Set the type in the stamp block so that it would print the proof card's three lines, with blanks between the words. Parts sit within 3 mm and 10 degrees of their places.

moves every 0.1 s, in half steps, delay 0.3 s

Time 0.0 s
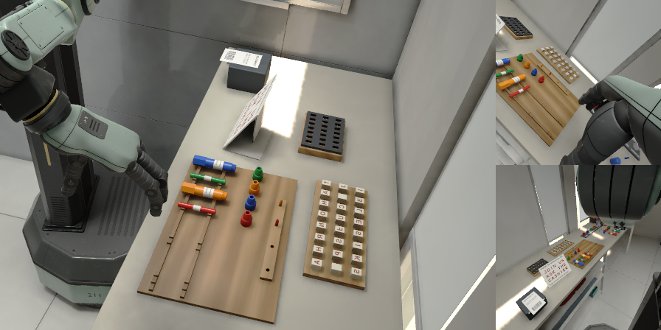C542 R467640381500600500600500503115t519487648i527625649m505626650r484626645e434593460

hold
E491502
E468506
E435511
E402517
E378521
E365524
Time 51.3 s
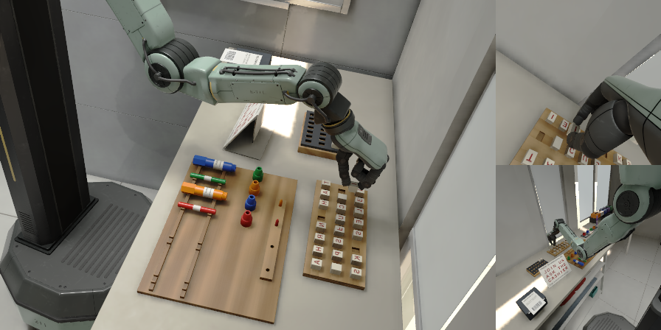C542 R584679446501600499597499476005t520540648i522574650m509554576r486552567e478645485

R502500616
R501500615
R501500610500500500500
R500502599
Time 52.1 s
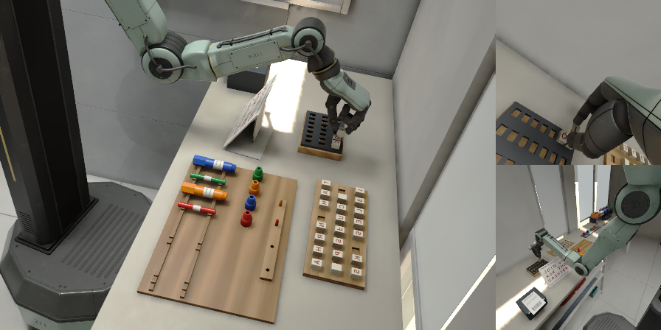C542 R584680492502600499597498476005t520540648i522574650m509554576r486552567e472651504

R500500500502500499500
hold
hold
R497510499
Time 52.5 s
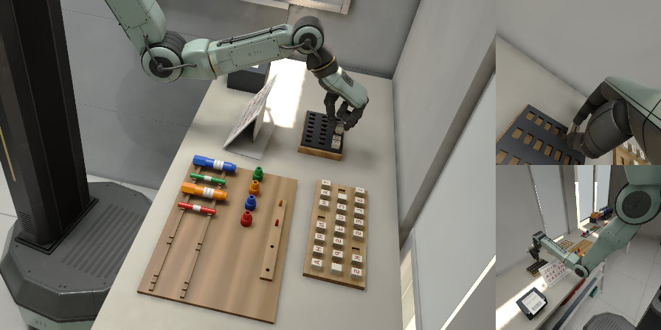C542 R584682495501600499597498476005t520540648i522574650m509554576r486552567e472652506

R497520499499500498500
R498522501
R501518502
R500514500
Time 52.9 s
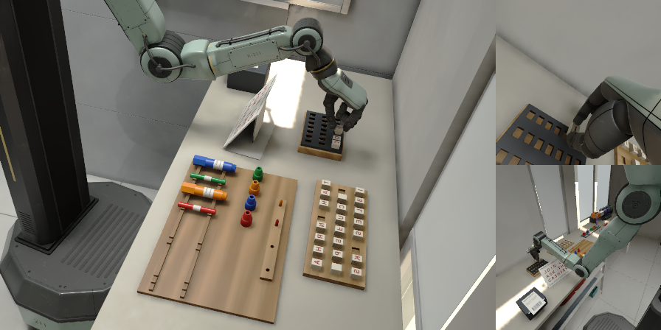C542 R584683495502600500597498475005t520540648i522574650m509554576r486552567e471652506

R500512500
hold
hold
hold
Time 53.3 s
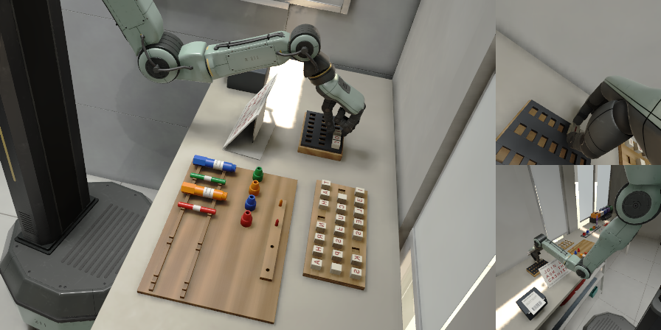C542 R584687496503600499597497475005t520540648i522574650m509554576r486552567e470653506

R500508500
R500510500
R500512500
Rt502509498i501492498
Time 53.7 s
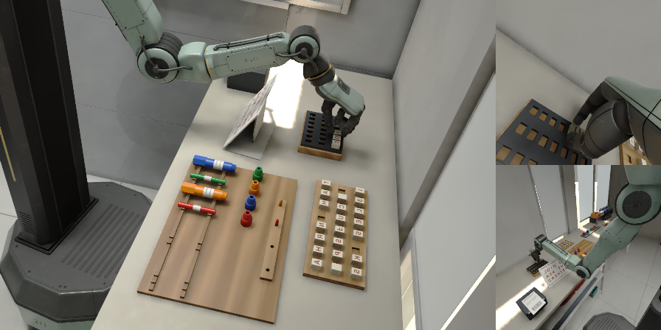C542 R584688496503600499597497475005t520540648i522574650m509554576r486552567e469653506

R499506498500500500500t500503499i500497499
R500504500t500499500i500501500
R500502500
R500500500t500499500i500501500
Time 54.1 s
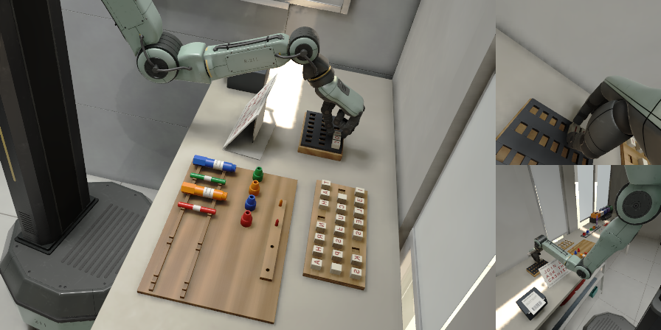C542 R584688496503600499597497475005t520540648i522574650m509554576r486552567e469653506

R499498498t500499500i500501500
R499492498t500499500i500501500
R500478500t500499500
R497462495
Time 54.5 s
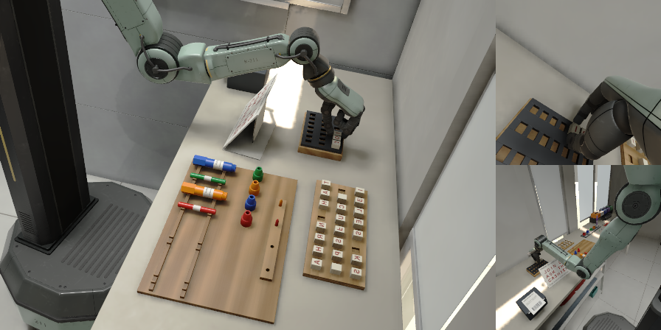C542 R584688495503600499597497475008t520538648i521576650m509554576r486552567e469653506

R492462468t500498500m500499506r500498505
R485470436t500498500i499501500m500498509r500496508
R480484410t500498500m500498509r500497509
R476494394501500502500m499501505r500499507
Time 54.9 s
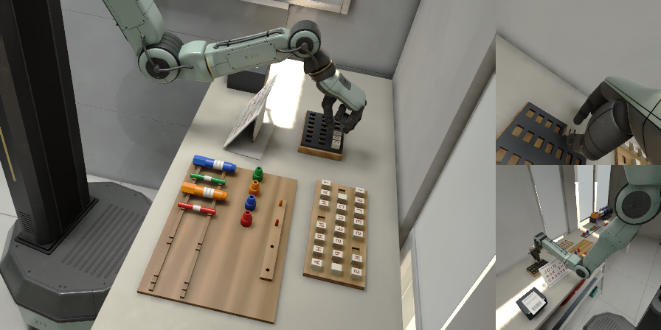C542 R584683494503600499597497476009t520537648i521576650m509554576r486552567e470653506

R474500388m499500503
R475500390t500501500i500499500m499500504r500500503
R473500391499500503500t500502500i500498500m500500503r500500501
R473500391t501506499i501494499m500501500r500500499
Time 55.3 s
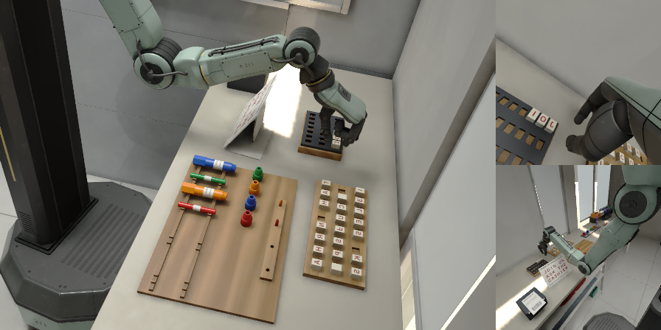C542 R579680474502600500597498476011t519535648i521578650m508553586r486549578e469653499

R473500391t500499500i500499500m500500501r500500501
R475500390500500500500t500503499i500496499m500499500r500500499
R475500390t499498501i499502501m500500502r500500501
R474502393499500503500
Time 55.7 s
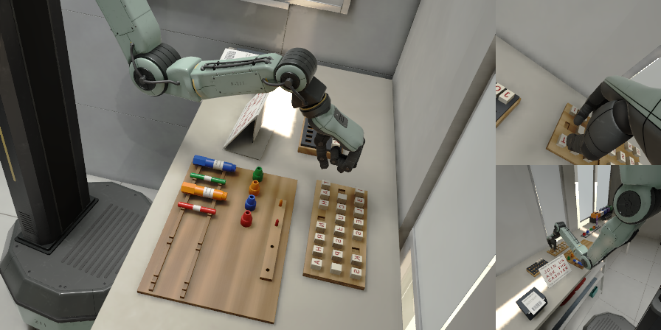C542 R573680450501600500597499476006t520538648i521574649m508553588r486549579e469651489

R477512409t500498501
R483526431i500501500
R491536462
R498536487
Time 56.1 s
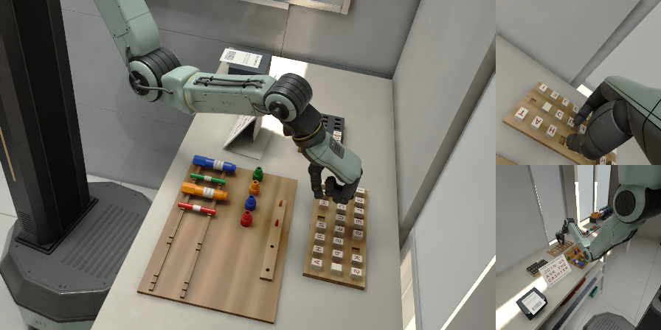C542 R567680426500600500597500476008t519537649i521576650m508553590r486549579e470647478

R500524500
hold
hold
hold
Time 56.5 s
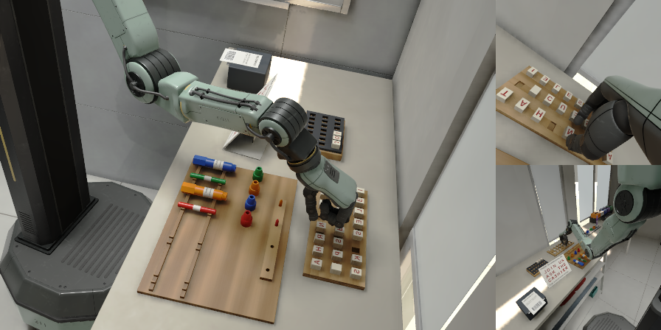C542 R566688419500600500597500476009t519536649i521576650m508553590r486549580e469645473

R501508502
R501516502500498500500
R500518500
R502514499t500502500i500498500
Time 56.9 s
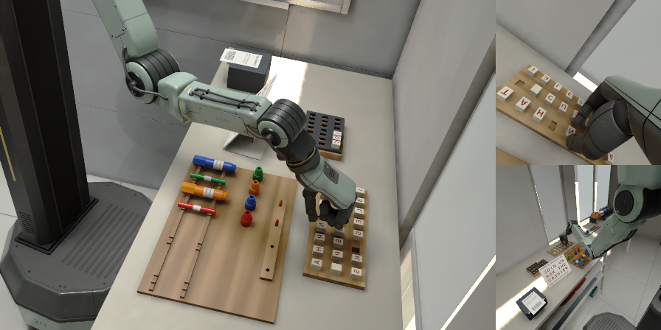C542 R566688419500600500597500476009t520536649i521576650m508553590r486549580e469646474

R500508500t500505500i501495500
R500504500t500505500i501495500
Rt500501500i500498500
Rt500505498i500494498m500500498r500500499
